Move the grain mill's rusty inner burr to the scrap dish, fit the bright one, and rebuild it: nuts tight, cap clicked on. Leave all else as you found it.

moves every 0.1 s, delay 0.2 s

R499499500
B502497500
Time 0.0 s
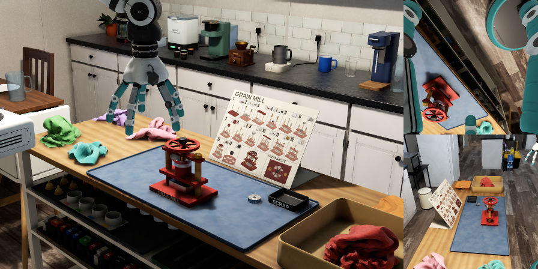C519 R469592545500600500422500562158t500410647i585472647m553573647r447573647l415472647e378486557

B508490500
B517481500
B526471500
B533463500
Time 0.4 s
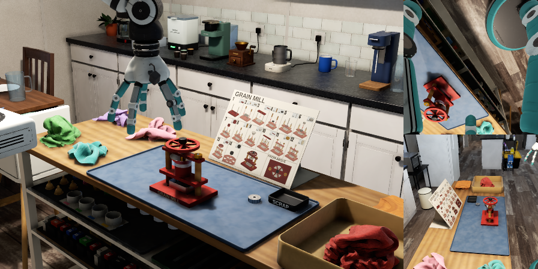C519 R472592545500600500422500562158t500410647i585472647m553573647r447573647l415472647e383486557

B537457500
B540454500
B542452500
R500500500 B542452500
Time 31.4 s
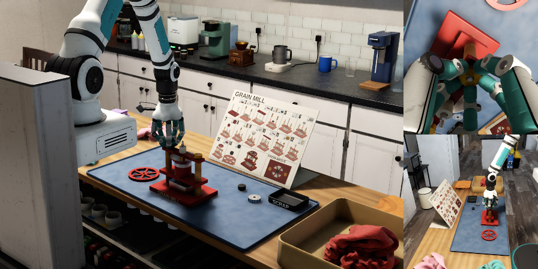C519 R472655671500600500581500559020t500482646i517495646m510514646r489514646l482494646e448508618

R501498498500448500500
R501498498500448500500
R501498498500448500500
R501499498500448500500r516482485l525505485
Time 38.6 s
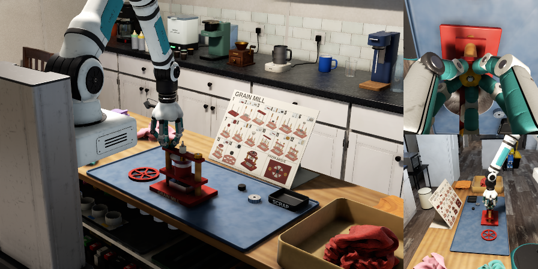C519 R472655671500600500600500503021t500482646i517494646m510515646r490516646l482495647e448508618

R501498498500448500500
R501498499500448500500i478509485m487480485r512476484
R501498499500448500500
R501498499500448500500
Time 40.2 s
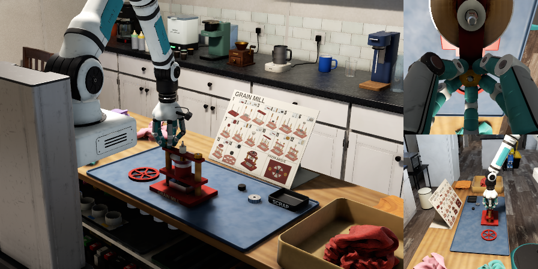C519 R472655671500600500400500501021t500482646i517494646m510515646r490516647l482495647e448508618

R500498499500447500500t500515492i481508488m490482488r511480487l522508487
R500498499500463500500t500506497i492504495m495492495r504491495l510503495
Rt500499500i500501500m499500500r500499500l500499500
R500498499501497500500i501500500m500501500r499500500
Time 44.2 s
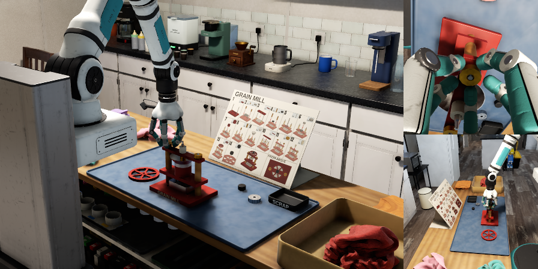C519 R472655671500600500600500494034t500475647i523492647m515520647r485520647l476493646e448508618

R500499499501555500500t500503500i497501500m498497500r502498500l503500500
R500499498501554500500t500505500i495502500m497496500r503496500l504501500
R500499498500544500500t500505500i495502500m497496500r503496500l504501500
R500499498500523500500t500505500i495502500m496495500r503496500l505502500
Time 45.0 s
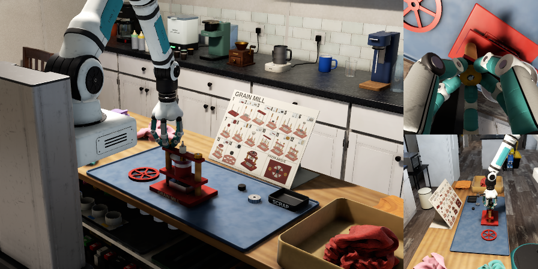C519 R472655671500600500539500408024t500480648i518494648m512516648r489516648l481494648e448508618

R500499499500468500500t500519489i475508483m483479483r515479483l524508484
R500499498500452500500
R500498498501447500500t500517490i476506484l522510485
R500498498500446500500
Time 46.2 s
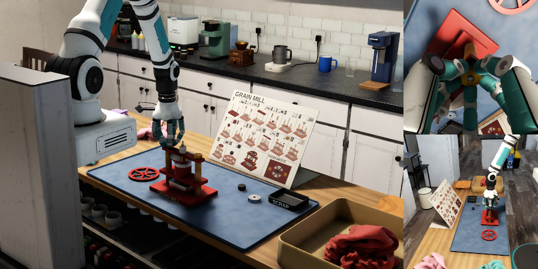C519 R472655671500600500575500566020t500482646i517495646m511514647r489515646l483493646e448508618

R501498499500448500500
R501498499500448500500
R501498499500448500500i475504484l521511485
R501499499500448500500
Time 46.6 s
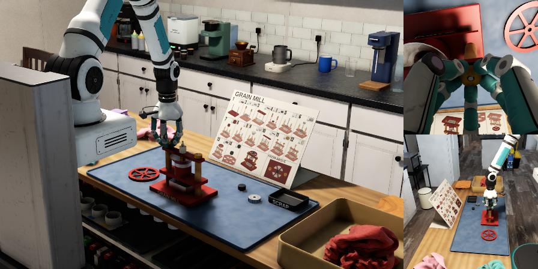C519 R472655671500600500508500600021t500482646i517495646m512514647r490515646l483493646e448508618

R501499499500448500500
R500498499500448500500
R500498499500448500500
R500498499501448500500
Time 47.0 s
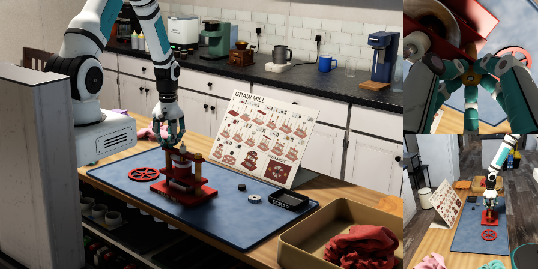C519 R472655671500600500436500577021t500482646i517495646m512514647r490515646l483494646e448508618

R500498499501448500500
R500498499500447500500
R500498499500446500500
R500498499500445500500
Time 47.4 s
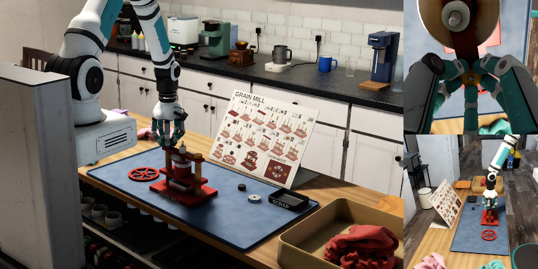C519 R472655671500600500402500521021t500482646i517495646m512514647r490515646l482494646e448508618

R500498499501445500500
R500499499501447500500t500515492i479504488m484484487r513483487l518510488
R500498499500464500500t500506497i491502496m493493496r506492496l508504496
R500498499500485500500t500499500i500499500m500499500r500499500l500499500
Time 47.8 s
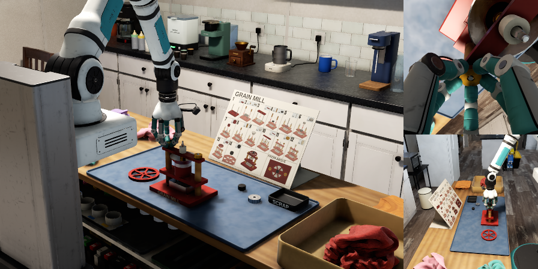C519 R472655671500600500417500444021t500482646i517495646m512514647r490515646l483494646e448508618

Rm501500500r500501500
Ri500499499m500500499l499500499
Rt500500499i500500499m500500499r500500499
Rt500498499i501499499m501501499r499501499l498500499
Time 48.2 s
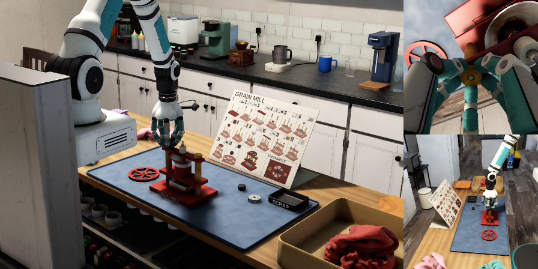C519 R472654671500600500440500420025t500480647i519494647m514516647r489517647l481493646e448508618

Rt500495499i504498499m502504499r497504499l495499500
R500499498t500495500i505498500m502504499r497504500
Rt500497501i503499500m501503500r498502500l497500501
hold
Rm499500500
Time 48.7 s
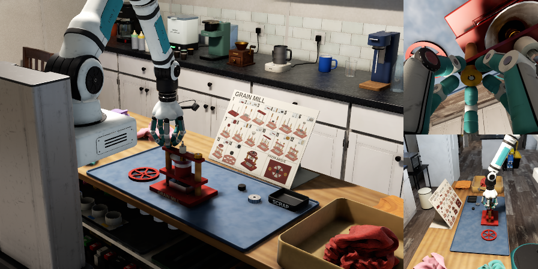C519 R472654671500600500440500420032t500476646i522493646m515519646r486520646l477492646e448508618

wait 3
R500499498500522500500
R500499498500544500500
R500499499500553500500
R501499499500554500500
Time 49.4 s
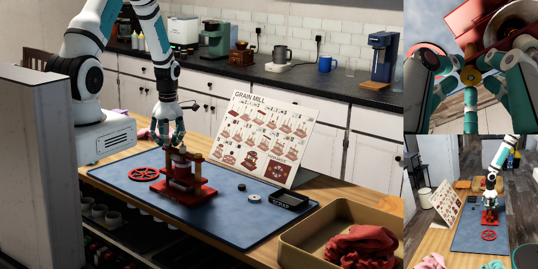C519 R472654671500600500430500428034t500475647i524492646m515520646r486520646l476493646e448508618

R500499499500555500500
R500499498500555500500
R500499498500553500500
R501499499500552500500
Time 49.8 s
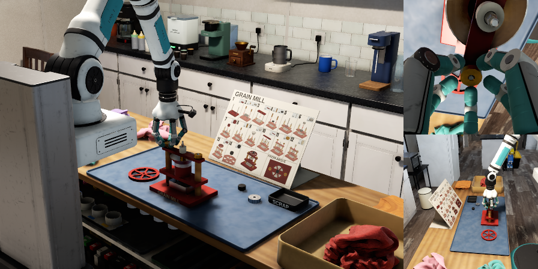C519 R472654671500600500400500510034t500475647i524492646m515520646r486520646l476493646e448508618

R500499499500552500500
R500499499500552500500
R500499498500552500500
R500499498500552500500
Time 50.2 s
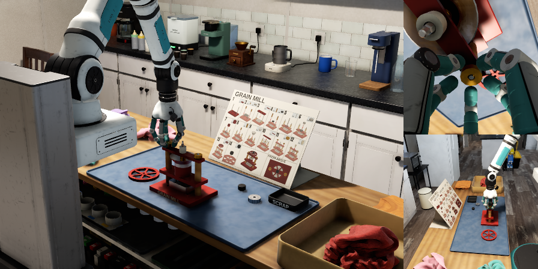C519 R472654671500600500436500577034t500475647i524492646m515520646r486520646l476493646e448508618

R500499498500552500500
R500499499500551500500
R500499499500551500500
R500499499500552500500
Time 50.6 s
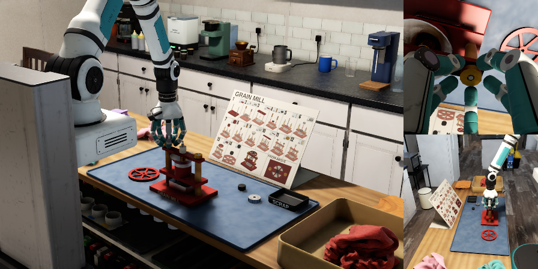C519 R472654671500600500507500600034t500475647i524492646m515520646r486520646l476493646e448508618

R500499499500552500500
R501499498500552500500
R501500498501552500500
R500499498501553500500
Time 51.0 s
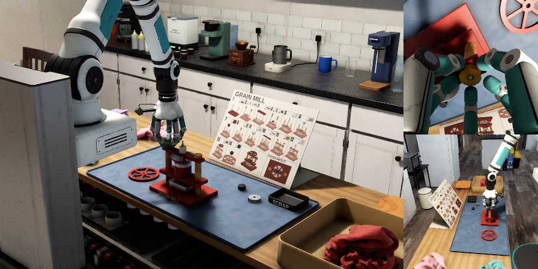C519 R472654671500600499574500567034t500475647i524492646m515520646r486520646l476493646e448508618

R500499499500554500500
R500499499500555500500
R500499499500555500500
R500499498500554500500
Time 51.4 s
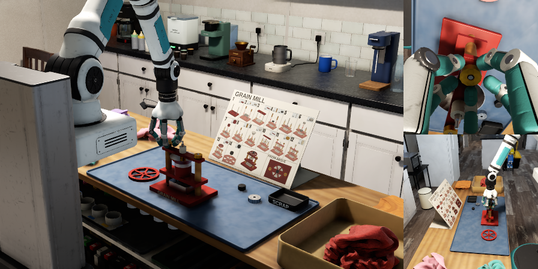C519 R472655671500600500600500494034t500475647i524492646m515520646r486520646l476493646e448508618

R500499498500554500500t500504500i498501500m499498500r501498500l503500500
R500499498500554500500t500505499i496501500m497496500r502497500l504501500
R500499499500544500500t500505500r502497500l504501500
R500499499501523500500t500505500i496501500m497496500r502497500l505502500
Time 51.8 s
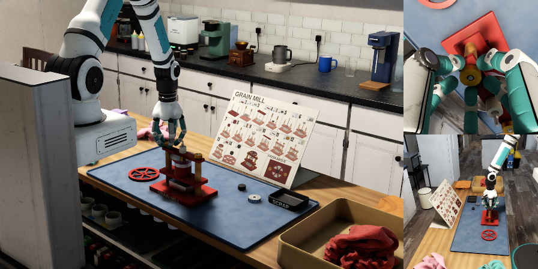C519 R472655671500600499572500431033t500476647i523493646m514520646r486520646l476493646e448508618

R500499498501507500500t500504500i496501500m497496500r502496500l505502500
Rt500501500i498501500m500500499r499500500l505502500
Rt500506497i492503496m495493496r505493496l508502496
Rt500513493i483506490m489485490r511486490l517505489
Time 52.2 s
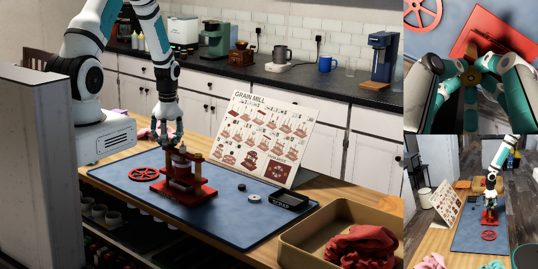C519 R472654671500600500539500408024t500481647i520493647m512516647r488517647l481494647e448508618

R501500499500497500500t500519489i476508484m484479484r515480485l524507483
R501499499500480500500t500518489
R501498498500459500500r515482486
R500498498500448500500t500517490i479508486m486480485
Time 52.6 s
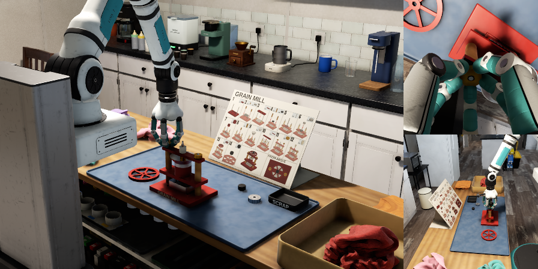C519 R472655671500600500550500413021t500483646i517494645m511515646r488514646l483495646e448508618

R501498498500445500500r516483486
R501498498500445500500
R501498499501446500500
R501498499501446500500
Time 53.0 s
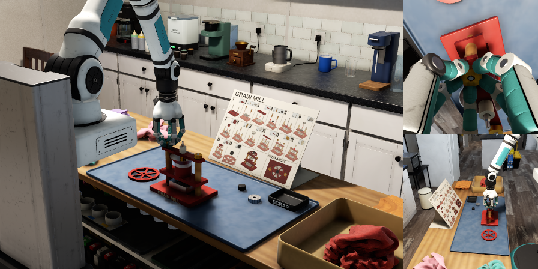C519 R472655671500600499596500474020t500483646i517493645m511515646r488515646l483495646e448508618

R501498499500446500500
R501498499500446500500
R501498499500447500500
R501498499501448500500
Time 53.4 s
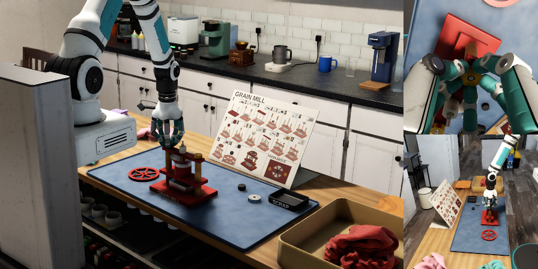C519 R472655671500600500586500551020t500483646i517493645m511515646r488515646l483495646e448508618

R501498499501448500500
R501498499500448500500
R501498499500448500500
R500498500500448500500
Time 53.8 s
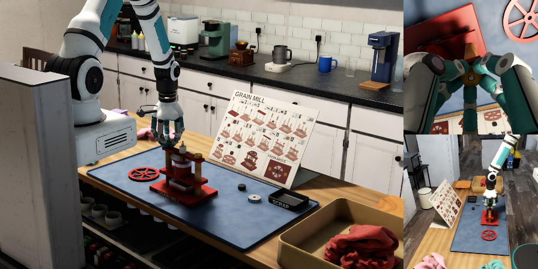C519 R472655671500600500536500593021t500483646i517493646m511515646r488515646l483495646e448508618

R500498499500448500500i479509486r516484486l523505485
R500498499500448500500
R500498499501448500500
R500498499501448500500
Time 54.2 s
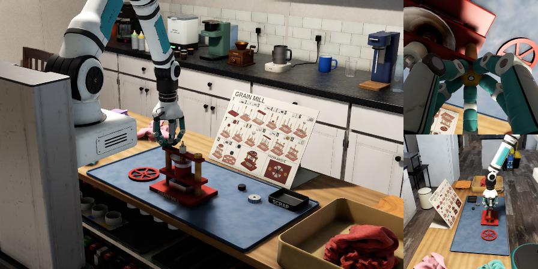C519 R472655671500600500461500592021t500483646i517494646m511515646r488515646l483495646e448508618

R500498499500448500500
R500498499500448500500
R500498499500447500500
R500498499501446500500
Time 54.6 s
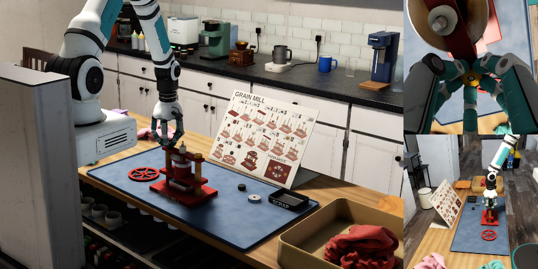C519 R472654671500600500408500539021t500483646i517494646m511515646r488515645l483494646e448508618

R500498499501446500500
R500498498500446500500
R500498498500445500500
R500498498500453500500t500510495i487506493m491487492r511490493l515503492
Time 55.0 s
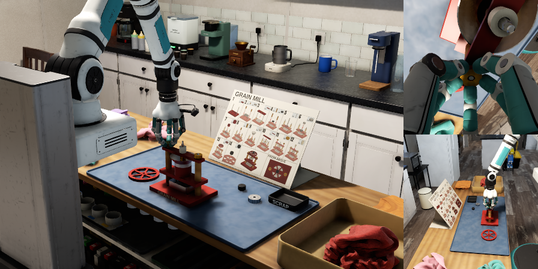C519 R472654671500600500412500453021t500483646i517494646m511515646r488515646l483494646e448508618

R500498498501475500500t500502499i498501499m498498499r502498499l503501499
R500498498500492500500t500499500i501500500m501500500r500501500l499500500
R500499498500499500500m500500499
Rt500500499i500500499m500500499r500500499l500500499
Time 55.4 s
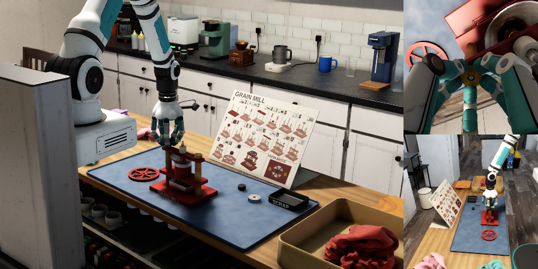C519 R472654671500600500440500420023t500481647i519493646m511516647r488516646l482494647e448508618

Rt500500499i500500499m501501499r500501499l500500499
Rt500496499i503499499m502503499r498503499l497499499
Ri504499500m503503500r498504500l496499500
Rt500497500i503499500m502502501r499502500l497499500
Rt500498501i501500501r500501501
